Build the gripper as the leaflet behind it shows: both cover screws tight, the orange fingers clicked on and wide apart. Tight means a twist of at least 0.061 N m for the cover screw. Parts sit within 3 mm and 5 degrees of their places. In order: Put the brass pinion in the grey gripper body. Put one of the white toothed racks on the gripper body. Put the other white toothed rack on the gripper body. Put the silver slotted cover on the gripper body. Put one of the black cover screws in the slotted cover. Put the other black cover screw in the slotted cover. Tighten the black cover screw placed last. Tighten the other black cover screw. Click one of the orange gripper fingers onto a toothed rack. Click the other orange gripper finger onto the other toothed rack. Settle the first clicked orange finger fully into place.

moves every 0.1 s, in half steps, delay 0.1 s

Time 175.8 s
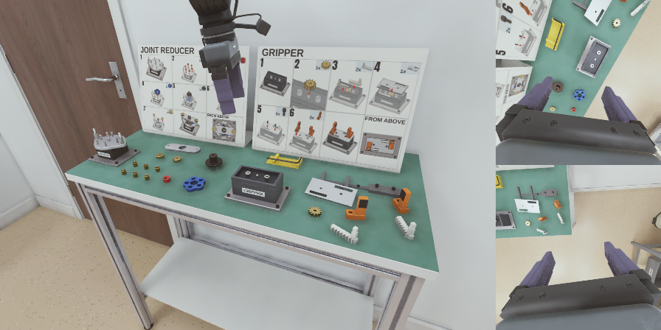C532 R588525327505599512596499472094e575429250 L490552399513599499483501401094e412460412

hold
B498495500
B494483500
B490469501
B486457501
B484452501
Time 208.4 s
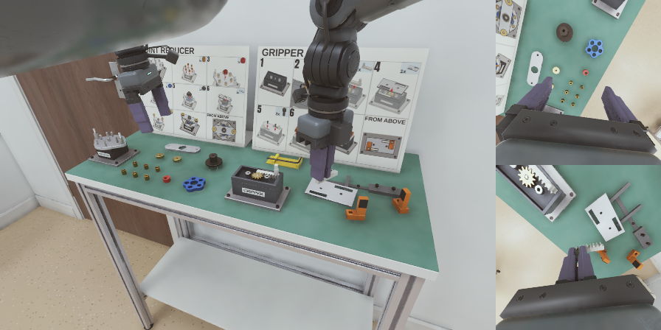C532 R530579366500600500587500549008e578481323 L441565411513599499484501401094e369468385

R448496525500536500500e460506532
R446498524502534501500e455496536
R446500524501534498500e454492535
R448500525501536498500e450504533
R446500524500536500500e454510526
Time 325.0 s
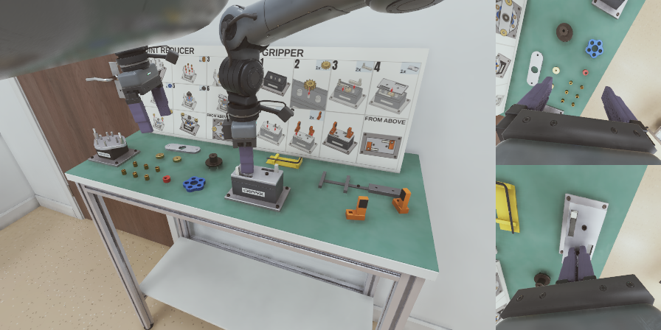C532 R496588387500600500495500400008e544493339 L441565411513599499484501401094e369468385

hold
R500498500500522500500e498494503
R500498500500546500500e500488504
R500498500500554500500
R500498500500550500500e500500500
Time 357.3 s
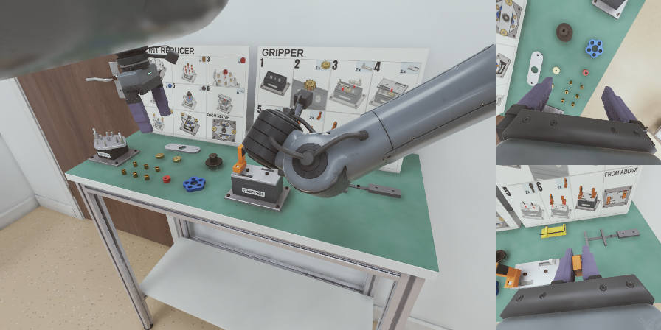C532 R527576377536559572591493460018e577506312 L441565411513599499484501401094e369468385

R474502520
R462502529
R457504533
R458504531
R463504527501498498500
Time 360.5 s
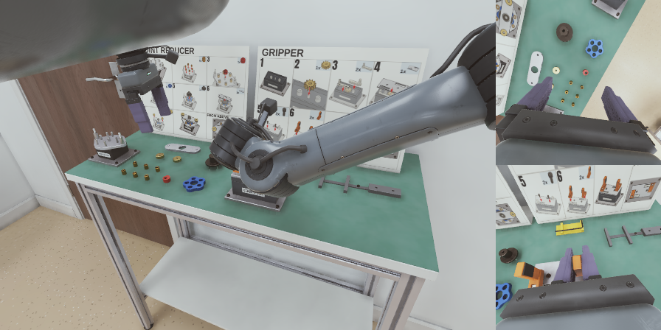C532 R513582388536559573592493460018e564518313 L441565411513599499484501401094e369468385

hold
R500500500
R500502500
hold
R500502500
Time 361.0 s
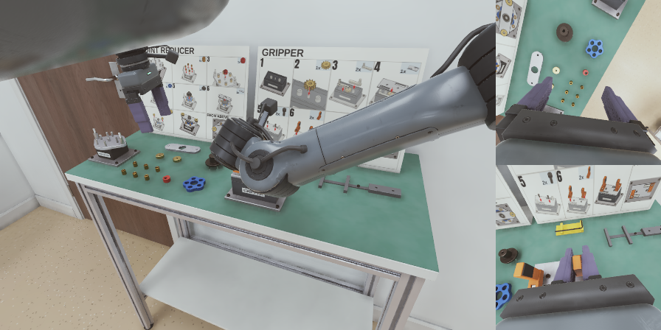C532 R513583388536558573591493460018e564518313 L441565411513599499484501401094e369468385

R500504500
hold
R498502499
R498504499500500500515
R498504499500500500512
hold
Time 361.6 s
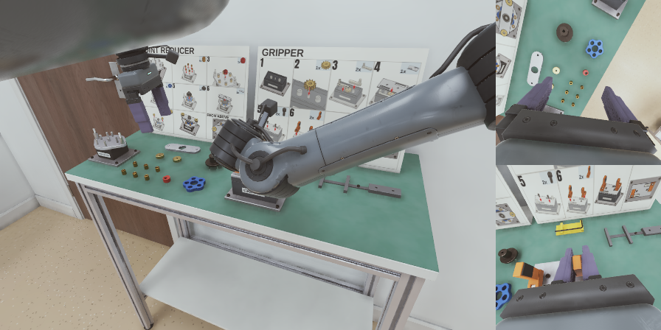C532 R513583388536558573591493460018e564518314 L441565411513599499484501401094e369468385

hold
R500500500
hold
hold
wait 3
R500490500
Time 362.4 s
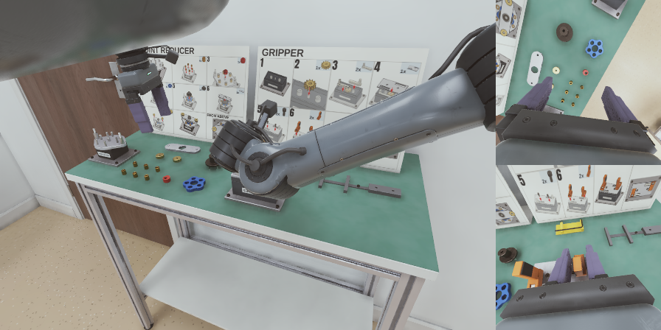C532 R513583388536558573591493460030e564518313 L441565411513599499484501401094e369468385

R500478500
R498468496
R490460489500500500540
R477454480502500501540
R465452468502500504540
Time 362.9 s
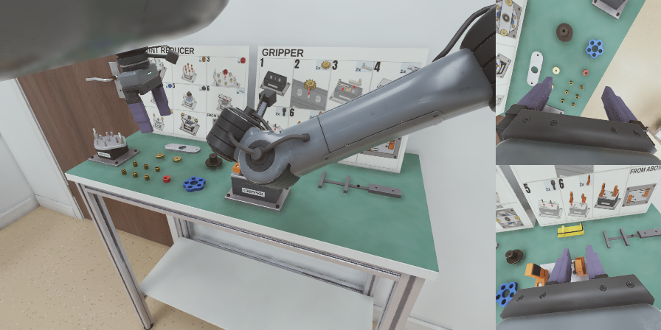C532 R512576386536558573592493460030e565513317 L441565411513599499484501401094e369468385

R453454454501500505540
R444456441501502505540e460434560
R444460441502502504538e461448547
R450466447501500503500e471470529
R461474456501500503500e480490514
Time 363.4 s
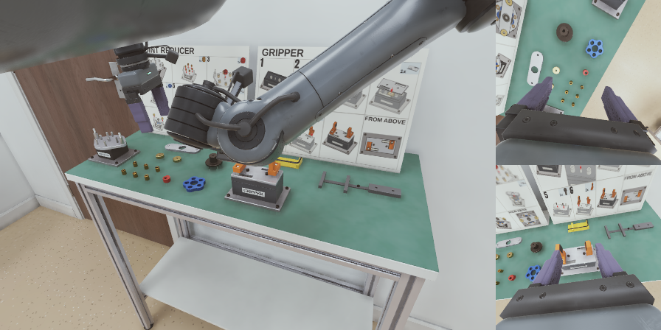C532 R499564373534558574592498460071e558496332 L441565411513599499484501401094e369467385

R472480469e490500506
R483490485
hold
R500500500
hold
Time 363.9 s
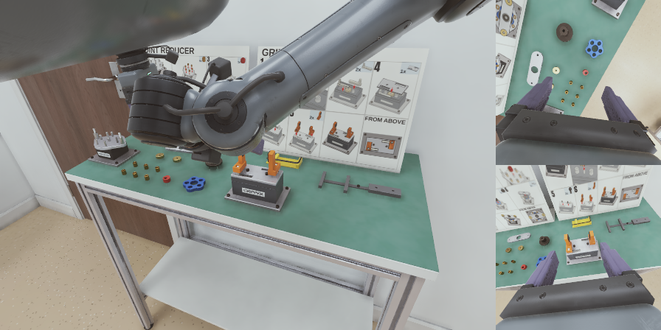C532 R493560366533558574592499460080e555495334 L441565411513599499484501401094e369468385

hold
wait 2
R511504513500500500460e520510486
R526510527498500499460e538520471
R539516540497500498460
R547520551497500498460
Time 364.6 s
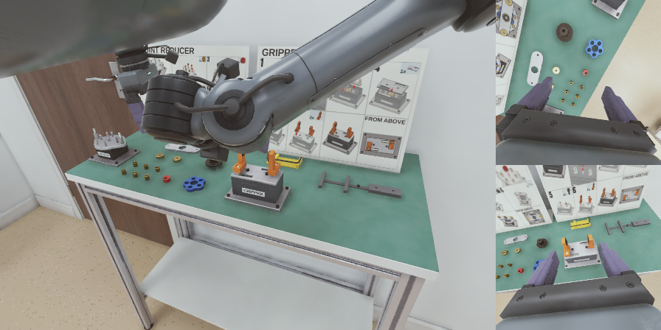C532 R498561372534559574592498460063e561498329 L441565411513599499484501401094e369468385

R554526558497500498471
R556530559497500498500
R549534550497500498500
R538538539497500498500
R522540522
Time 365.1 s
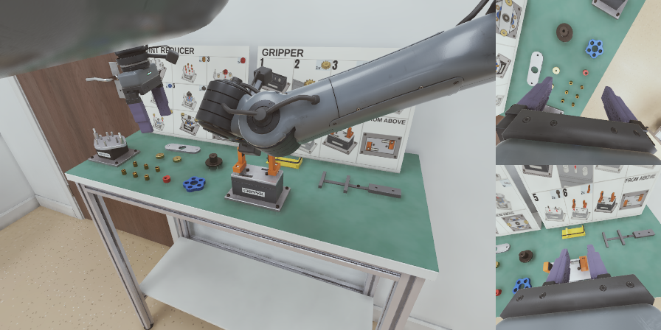C532 R512570386536561571591494459034e570511315 L441565411513599499484501401094e369468385

R508542510
R501540505
R499534502
R498528499
R498520499
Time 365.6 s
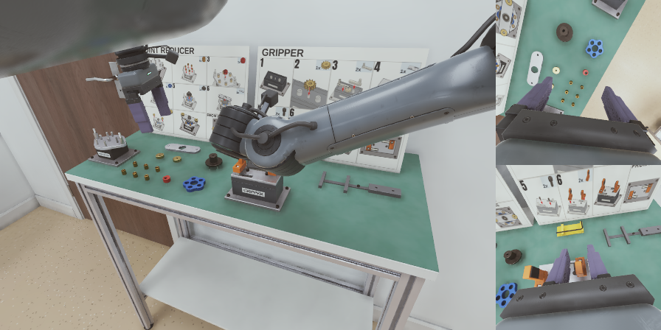C532 R513580387535561571591494460034e568515313 L441565411513599499484501401094e369468385

R500514500
R500510500
hold
hold
R500500500500500500466
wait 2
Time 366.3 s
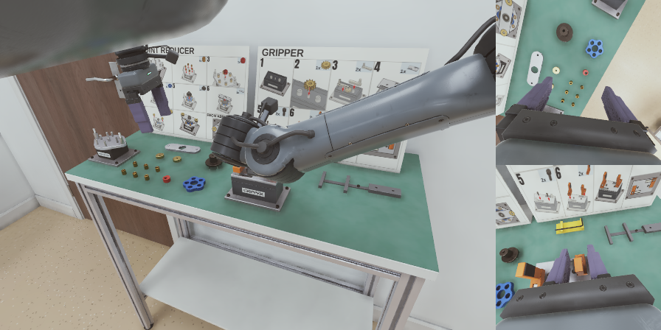C532 R513583387535561571591494460034e567516313 L441565411513599499484501401094e369468385

hold
hold
hold
hold
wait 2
R502500501497500501500
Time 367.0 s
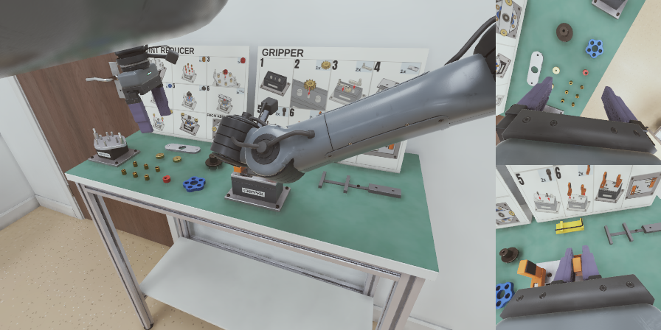C532 R513583387535561571591494460018e567516313 L441565411513599499484501401094e369468385

R501500503495500501500
R501500503496500502500
R499498502496500502500
R502498501
hold
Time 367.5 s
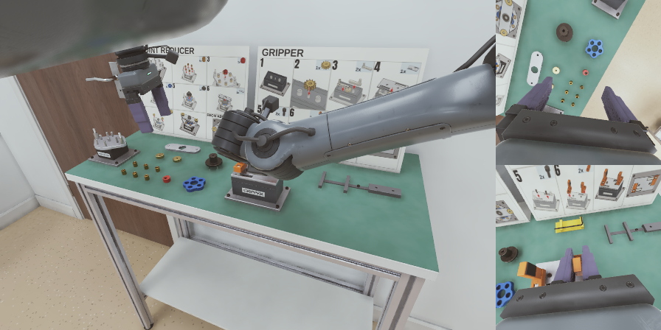C532 R513583388534564569591494460018e567519309 L441565411513599499484501401094e369468385

hold
hold
R499502502
R499504502
R500506500
R500508500
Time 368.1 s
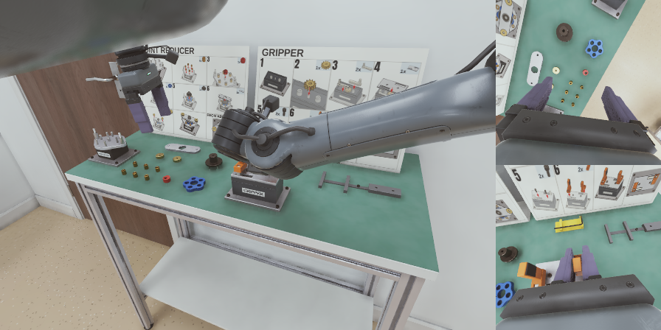C532 R513583388535564568591494460018e567519309 L441565411513599499484501401094e369468385

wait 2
R500504500
R500502500
R500498500
R500494500
hold
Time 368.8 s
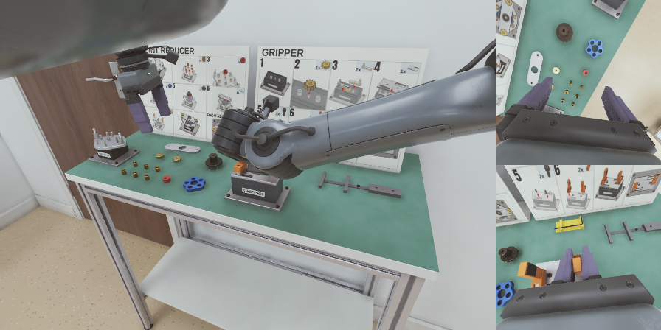C532 R513583388534564568591494460018e567519309 L441565411513599499484501401094e369468385

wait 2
R502500501
R502502501
hold
R501502498
R501502498
hold
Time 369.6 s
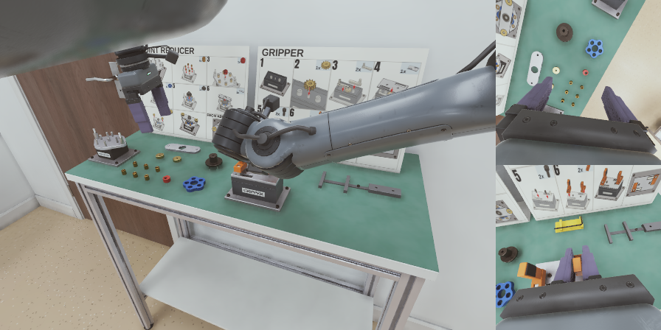C532 R513583388534564568591494460018e568519309 L441565411513599499484501401094e369468385

R500502500500500500514
R500502500500500500513
hold
hold
hold
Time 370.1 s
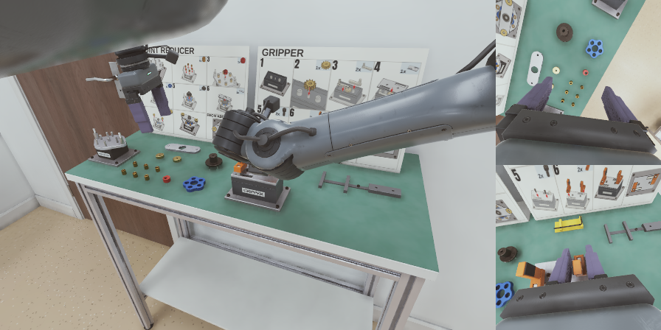C532 R513583388534564569591494460032e568519309 L441565411513599499484501401094e369468385

hold
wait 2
R498490499
R497478498500500500540
R494462494500500500540
R489450487502500501540
